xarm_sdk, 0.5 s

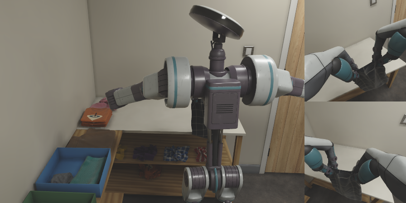R 497 -121 1071, 8 47 -88, 99 -12 2, 0, tips 20 47 154, 30 63 155, 6 60 154. L 503 -17 1069, -1 -21 -98, -99 13 -2, 0, tips 22 -48 154, 30 -66 156, 5 -60 153. Base. Camera -1195 363 1815, 91 -5 -41, -6 -100 0
right.set_servo_cartesian([496.5, -121.0, 1070.8, 178.4, -28.2, 83.6])
right.set_gripper_position(0)
right.move_thumb(20.3, 46.9, 154.1)
right.move_index(29.9, 63.2, 155.1)
right.move_middle(6.3, 59.7, 154.1)
left.set_servo_cartesian([503.3, -17.5, 1068.6, -179.0, -12.2, -97.5])
left.set_gripper_position(0)
left.move_thumb(21.6, -48.2, 153.9)
left.move_index(30.5, -66.1, 155.9)
left.move_middle(5.3, -59.6, 152.5)
base.move(0.0, 0.0, 0.0)

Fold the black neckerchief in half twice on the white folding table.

right.set_servo_cartesian([486.8, -107.5, 984.1, 179.5, -28.2, 84.4])
right.move_thumb(25.8, 82.9, 138.3)
right.move_index(27.7, 38.8, 144.3)
right.move_middle(6.8, 50.4, 149.1)
left.set_servo_cartesian([492.4, -2.0, 983.7, -180.1, -11.9, -95.8])
left.move_thumb(25.7, -84.0, 138.0)
left.move_index(28.3, -39.8, 144.4)
left.move_middle(6.4, -52.6, 148.8)
base.move(0.1, 0.0, 0.0)
